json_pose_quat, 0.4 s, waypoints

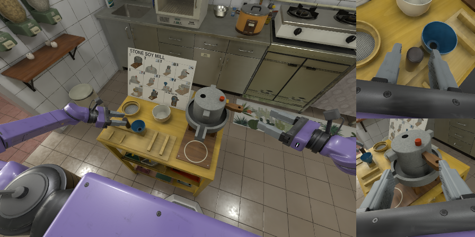R 477 -188 309, 51 80 -31, 84 -54 0, 70. L 420 421 108, 50 -62 -61, -77 -63 1, 44. Base. Head 18 56. Camera 118 22 724, 53 17 -83, 31 -95 0
{"right": {"position": [0.477, -0.188, 0.309], "rotation": [0.282, -0.711, -0.389, -0.514], "gripper": 0.070}, "left": {"position": [0.420, 0.421, 0.108], "rotation": [0.193, 0.812, -0.383, 0.397], "gripper": 0.044}, "base": [0.000, 0.000, 0.000], "head": [0.316, 0.976]}

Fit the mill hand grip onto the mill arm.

{"right": {"rotation": [0.283, -0.711, -0.389, -0.513]}, "left": {"position": [0.426, 0.413, 0.097], "rotation": [0.188, 0.811, -0.384, 0.399]}, "head": [0.314, 0.976]}
